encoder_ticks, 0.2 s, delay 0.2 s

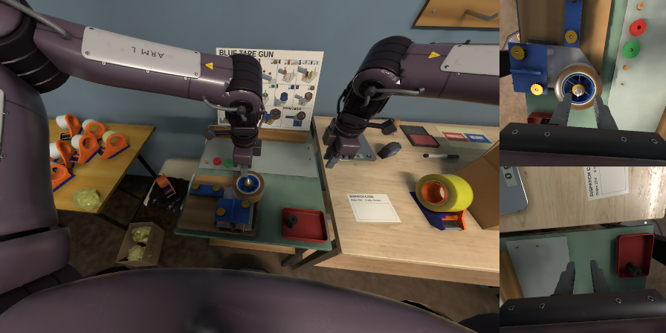R joints 128 39 -125 105 -74 25 60, 483 -208 1033, 0 -1 -100, -100 0 0, 25. L joints 121 20 -114 106 -70 24 85, 442 51 1016, 1 0 -100, 100 0 1, 36. Torso joints 734. Base. Head 6 53. Camera 130 6 1437, 60 6 -80, 10 -100 0
3504,2490,623,3237,1208,2333,2732,25,3427,2273,750,3258,1256,2320,3013,36,734,0,0,2048,2113,2647

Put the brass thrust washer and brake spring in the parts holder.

3504,2491,623,3238,1208,2333,2732,25,3402,2259,755,3267,1267,2296,3039,36,734,0,0,2048,2114,2647
